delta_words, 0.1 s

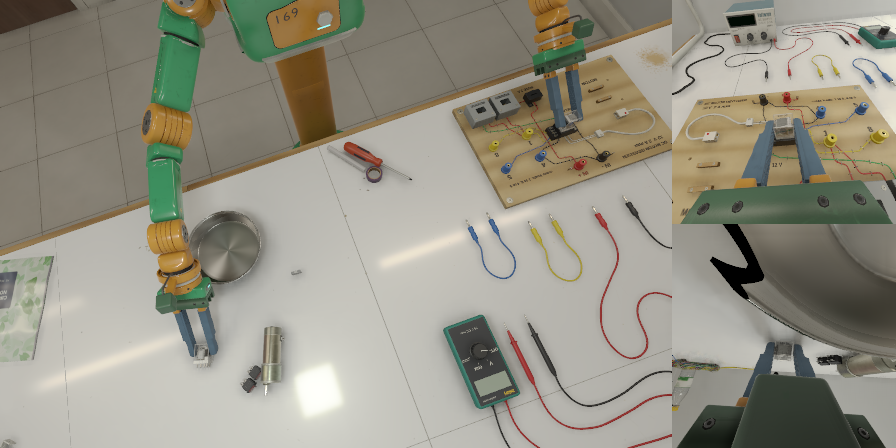R -311 722 23, 6 67 -74, 100 1 9, 27. L 407 683 456, 26 55 -79, -95 -1 -32, 26. Camera 724, -8 94 34, 100 9 0

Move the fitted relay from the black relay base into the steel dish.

R down 1 tipaway 0 close 27 L right 1 tipaway 0 close 26
